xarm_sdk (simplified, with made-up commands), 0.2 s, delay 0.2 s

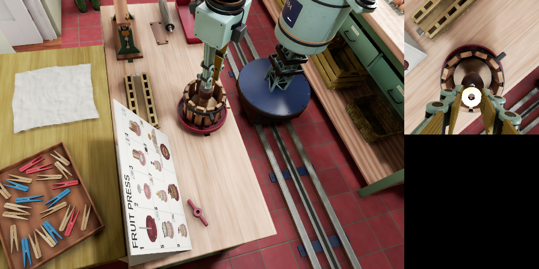R 668 445 226, 0 1 -100, -76 -64 0, 31. Camera 889 945 816, -21 -45 -87, -96 25 11
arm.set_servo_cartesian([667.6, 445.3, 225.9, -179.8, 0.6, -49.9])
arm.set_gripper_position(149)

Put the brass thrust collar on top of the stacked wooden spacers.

arm.set_servo_cartesian([672.5, 439.3, 216.8, -180.0, 0.1, -54.0])
arm.set_gripper_position(108)
